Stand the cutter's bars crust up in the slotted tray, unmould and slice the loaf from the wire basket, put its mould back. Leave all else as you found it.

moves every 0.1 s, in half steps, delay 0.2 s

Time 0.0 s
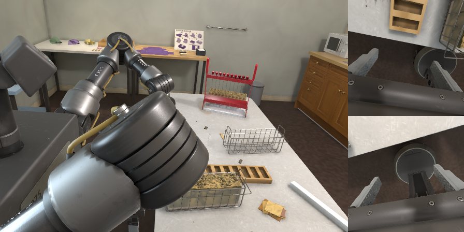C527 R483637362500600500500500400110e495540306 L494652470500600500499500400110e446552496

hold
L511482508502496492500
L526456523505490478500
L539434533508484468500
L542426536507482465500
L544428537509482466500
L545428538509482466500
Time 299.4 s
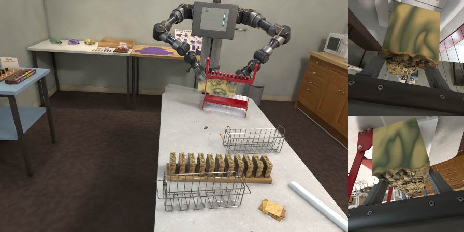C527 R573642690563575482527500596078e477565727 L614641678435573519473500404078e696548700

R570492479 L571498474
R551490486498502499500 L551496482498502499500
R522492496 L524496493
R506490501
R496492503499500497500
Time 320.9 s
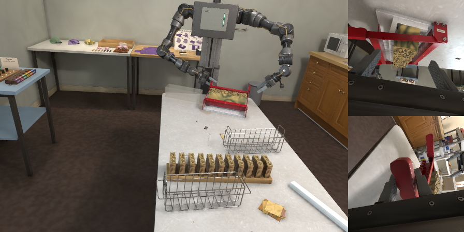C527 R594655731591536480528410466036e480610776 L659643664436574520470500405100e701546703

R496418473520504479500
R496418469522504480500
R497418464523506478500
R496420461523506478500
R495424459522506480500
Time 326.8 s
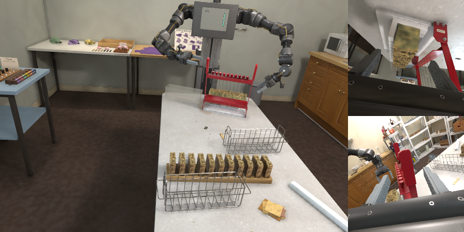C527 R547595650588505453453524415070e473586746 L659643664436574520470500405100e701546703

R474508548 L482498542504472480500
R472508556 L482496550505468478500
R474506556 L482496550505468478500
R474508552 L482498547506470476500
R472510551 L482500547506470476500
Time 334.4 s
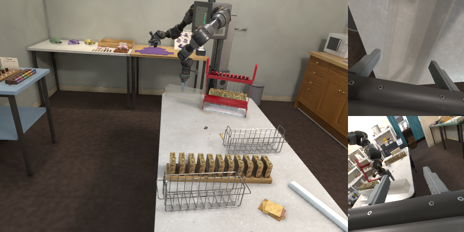C527 R458603808504505400403524497070e503589921 L529667710500600500470500405091e546558664

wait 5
L498500499
hold
hold
L498474499
L498446499
L495416493500502500500
L492400485500508500500
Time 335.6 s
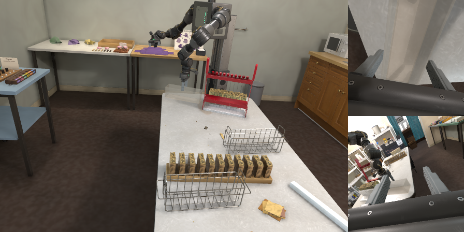C527 R458603808504505400403524497070e503589921 L529664709500600500470500404090e546555663

L485412465499520502500
L480436448500532500500e526436473
L474452434500538500500e531444476
L470456429500540500500
L470458429499540502500
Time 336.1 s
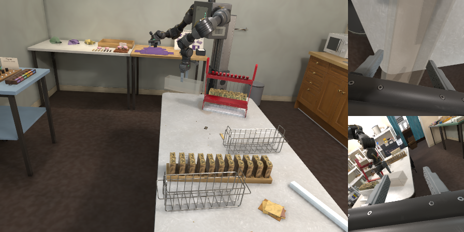C527 R458603808504505400403524497070e503589921 L525644700501600500452501412090e551539657

L472458430499540502500
L473456431499538502500
L472456430500538500500
L470458429500540500500
L470458429500540500500
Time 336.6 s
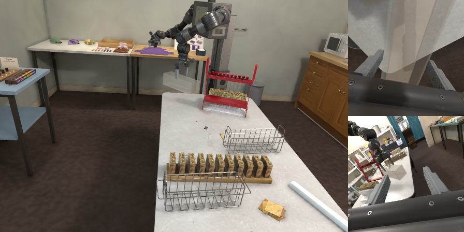C527 R458603808504505400403524497070e503589921 L518635684500600500426500433090e559530653

L470456429499538502500
L473458436499536502500e510488499
L484472457497524501500
hold
hold
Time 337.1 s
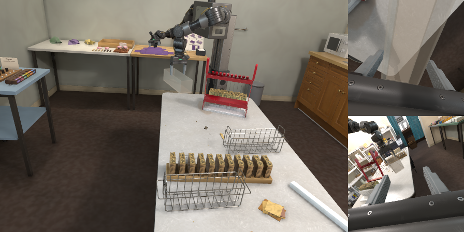C527 R458603808504505400403524497070e503589921 L511625666500600500407500463090e562525652

hold
hold
L500496500
B501500499
B506500492
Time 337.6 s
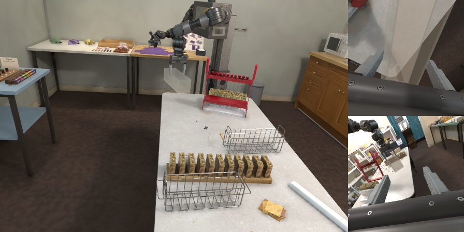C527 R458603808504505400403524497070e503589921 L511625666500600500407500463090e562525652

B515500478
R496502503 L494498503 B527499462
B537498449
B545498438
R494504503 B551497430
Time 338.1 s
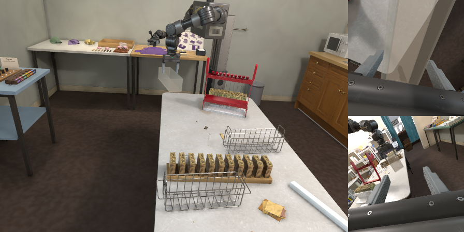C527 R450602817494505400403524507070e505589926 L488624671500600500404500472090e537525653

R500500504 L498496504 B553496426
B554496425
B551497431
B547497438
B539498446
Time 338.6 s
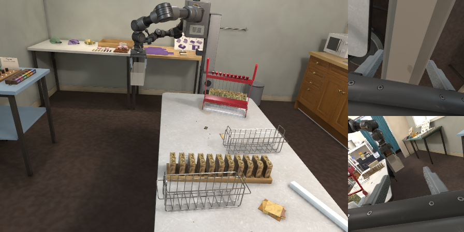C527 R429603847469505405408524531070e511589937 L428625696500600500400500497090e472525665

B529499460
R508496498 B519499475
L512492495 B509499489
R506496494 L510494494 B504499500
B506500509
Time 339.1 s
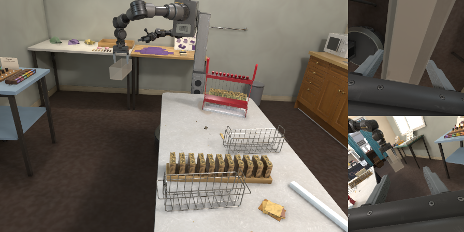C527 R422603864457505410413524543070e515589942 L402625714500600500401500510090e441525677

B512500516
B517500522
L493500501 B523500528
B528500535
L501496498 B532501541
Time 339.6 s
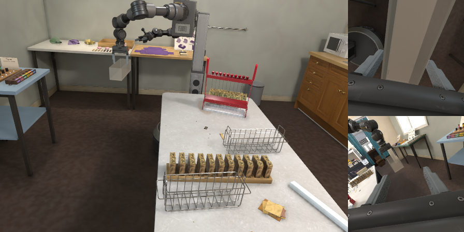C527 R412603857462505408411524538070e500589941 L401625706500600500400500505090e442525673

L504496497 B536501548
B541502552
R497500496 B545502556
B549503562
R496502498 B552503566
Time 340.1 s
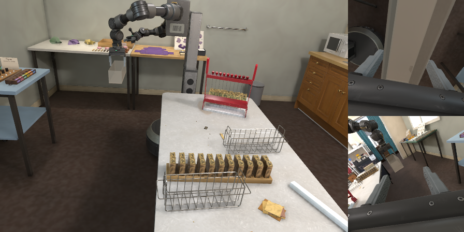C527 R386602837478505403405524522070e458590934 L400624686500600500401500488090e446525659

B557504570
L504498497 B560504574
B562505576
B565505579
B568505582
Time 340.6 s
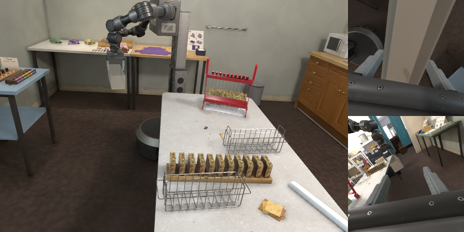C527 R353603798504505400403524498070e398590911 L405625656500600500407500463090e456525642

B569506584
B571506586
R504498497 B573506588
B572506586
B573507589
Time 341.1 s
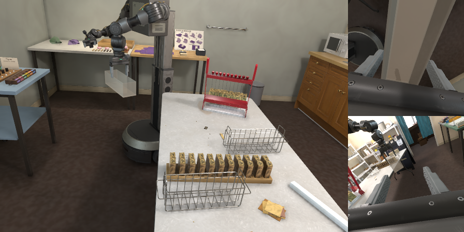C527 R327603742534505406408524468070e336590863 L420625622500600500423500437090e473525624

L504496500 B573507588
B572506585
B573506586
B572506586
B570506585
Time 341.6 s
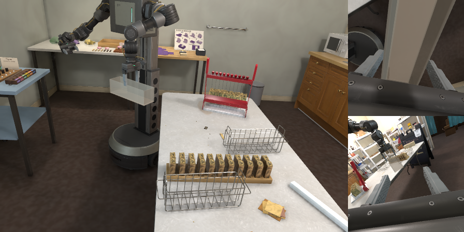C527 R320603677562505422423524440070e290590794 L447624593500600500447500415090e496525612

B568506582
B567506581
B565506577
B562505573
L499496502 B560505570
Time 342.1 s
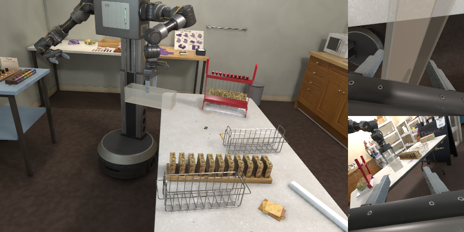C527 R333603617583505444445524420070e268590720 L479625576500600500475500403090e520525609

R499500502 B555504565
B553504563
B549504558
L501496503 B545503552
B540503545
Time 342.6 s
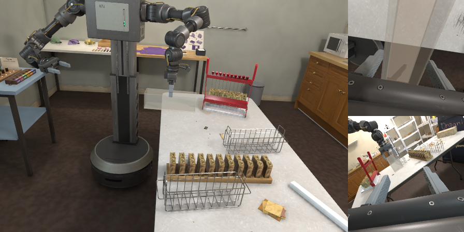C527 R356603573594505467466524409070e268590657 L507625569500600500500500400090e539525611

L497494501 B537502540
B532502535
R498498504 B527502527
B522501522
B517501516
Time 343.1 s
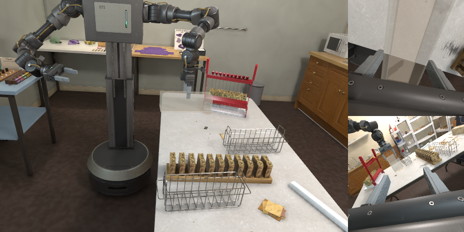C527 R376603549598505482481524405070e276590618 L526625568500600500516500401090e551525615

R495498504 L496494500 B512501510
L495494502 B507501507
B504501503
B506501501
R499500502 B514501502
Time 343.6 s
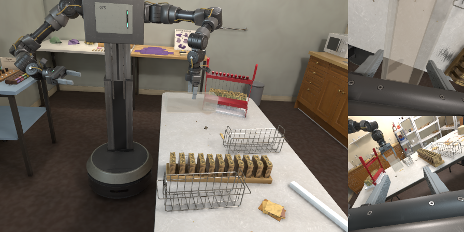C527 R381603542599505485484524404070e279589608 L531625567500600500519500402090e554525614

B524501500
B534500495
B543500491
B550500491
B557499491
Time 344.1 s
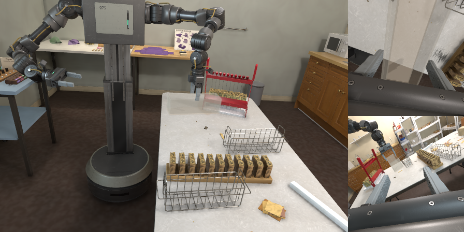C527 R387603526599505487486524404070e282590592 L536625553500600500521500402090e557525604

B561499490
B567498492
B570498494
B573498495
B573498498
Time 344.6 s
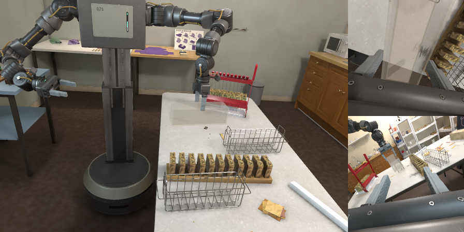C527 R390603497599505486485524404070e287589561 L539624522500600500520500402090e562525570

B572498498
B569498499
B565498501
B561499502
B555499503
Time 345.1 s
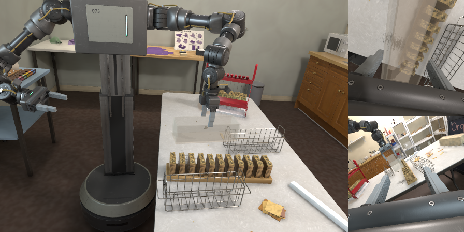C527 R395603460599505485484524404070e292589526 L544625484500600500519500402090e567525532

B548499503
B540499502
B531499502
B521499502
B512499502
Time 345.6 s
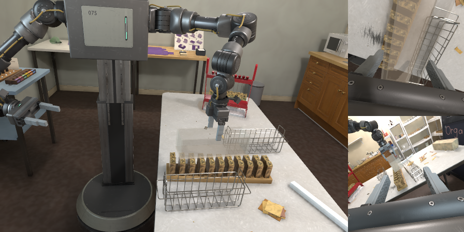C527 R399603436599505485484524404070e296589502 L548625461500600500519500402090e571525509

hold
hold
hold
hold
R498500499
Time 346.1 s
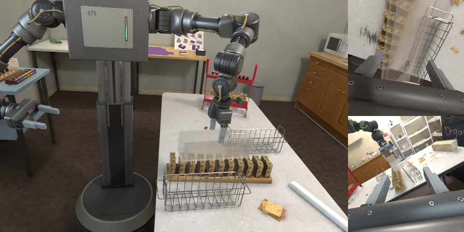C527 R400603434599505486485524404070e297589499 L549624460500600500520500402090e572525507

hold
hold
hold
hold
hold
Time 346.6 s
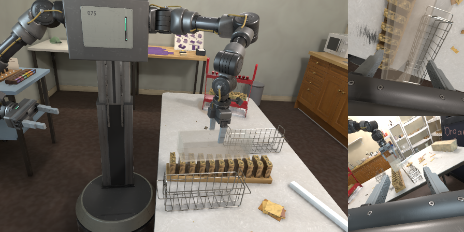C527 R399603434599505486485524404070e297589499 L549625459500600500520500402090e572525507

L483498459500502500500 B500500500
L468500419500504500500
L458500393
L458504396500504500500
L467514418
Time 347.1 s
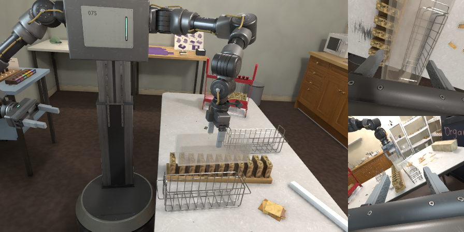C527 R399603434599505485485524404070e297589499 L544625447500600501518501402090e564526495

L478526447498502499500
L492522477
hold
L500498500
hold
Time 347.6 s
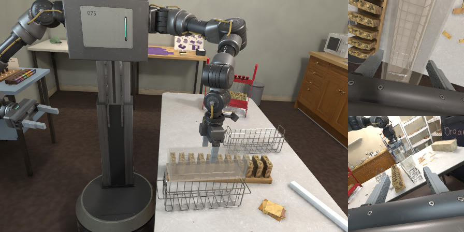C527 R399603434599505486485524404070e297589499 L539630434500600500516500401090e554530485

hold
hold
hold
L502500501500502500500
L504504502
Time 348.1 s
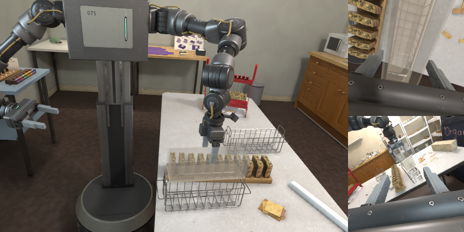C527 R399603434599505486485524404070e297589499 L539630434500600500516500401090e554530485

L503508504
L501508503
L501508503
L500508500
L500508500
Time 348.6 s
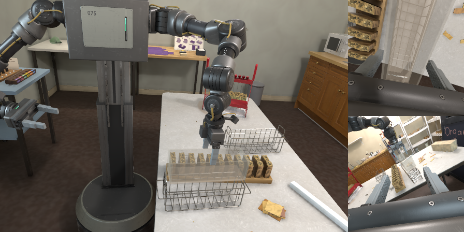C527 R399603434599505486485524404070e297589499 L539633434500600500515500401090e554532485

L499508502
L499508502
L499508502
L500508500
L500508500
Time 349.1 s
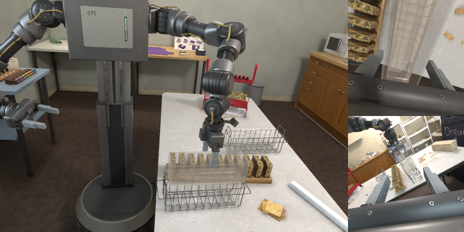C527 R399603434599505486485524404070e297589499 L540636434500600500515500401090e554534484

L500510500
L499510502
L499508502
L497506501
L500508500
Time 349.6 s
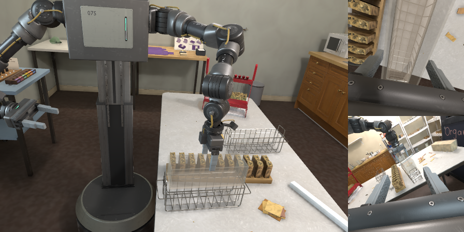C527 R399603434599505486485524404070e297589499 L540639434500600500515500401090e553536484

L500510500
L500508500
L499508502
L499504502
hold
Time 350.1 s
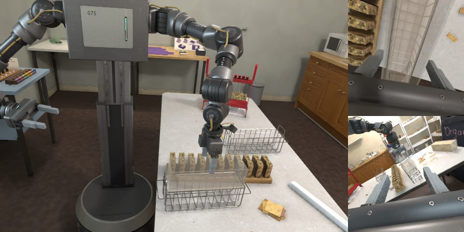C527 R399603434599505486485524404070e297589499 L540642434500600500515500401090e552538483

hold
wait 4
L499520502
L499544502
L499558502
L500556500
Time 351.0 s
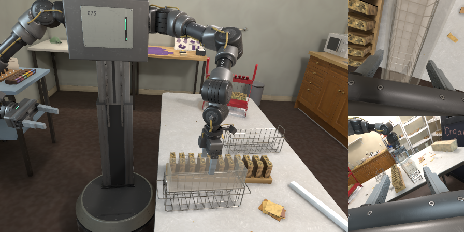C527 R399603434599505486485524404070e297589499 L539645434500600500515500401090e551541483

L500554500
L499548502
L499532502
L499518502
L500508500
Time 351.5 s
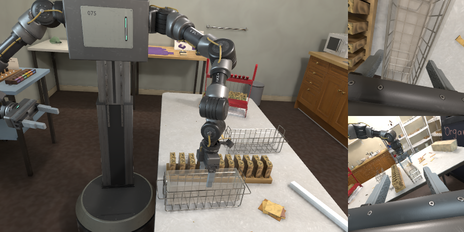C527 R399603434599505486485524404070e297589499 L540660434500600500515500401090e546551481

hold
hold
hold
L499498502500500500510
hold
hold
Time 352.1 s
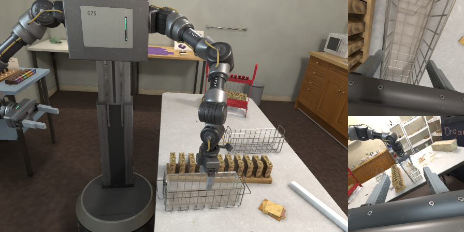C527 R399603434599505486485524404070e297589499 L540662434500600500515500401090e545552481

hold
hold
hold
L500478500
L500438500
L500402500
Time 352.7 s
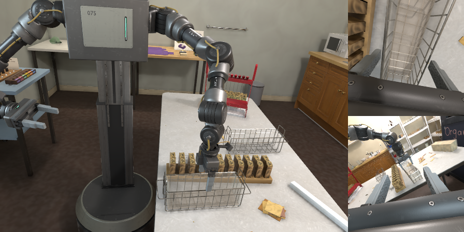C527 R399603434599505486485524404070e297589499 L539661434500600500515500401100e546551481

L499390502
L501392503
L500394500
L500416500
L500456500
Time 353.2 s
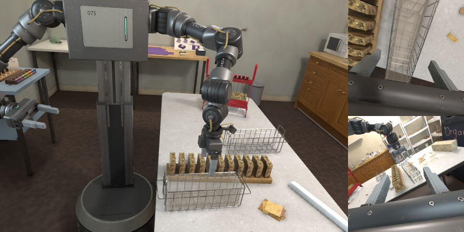C527 R399603434599505486485524404070e297589499 L540637434500600500515500401100e554533485

hold
L500500500
hold
hold
hold
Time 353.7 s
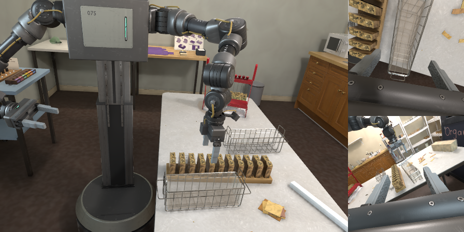C527 R399603434599505486485524404070e297589499 L539629434500600500515500401100e555530485

hold
hold
hold
hold
hold
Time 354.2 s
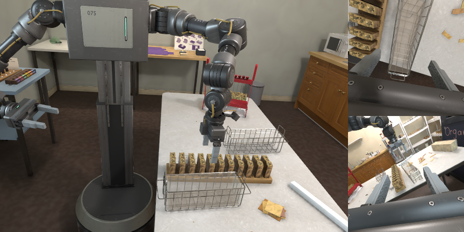C527 R399603434599505486485524404070e297589499 L539629434500600500515500401100e555530485

hold
hold
hold
hold
hold
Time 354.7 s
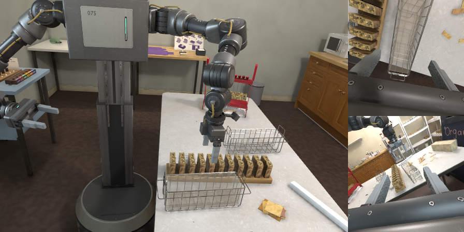C527 R399603434599505486485524404070e297589499 L539629434500600500515500401100e555530485

done
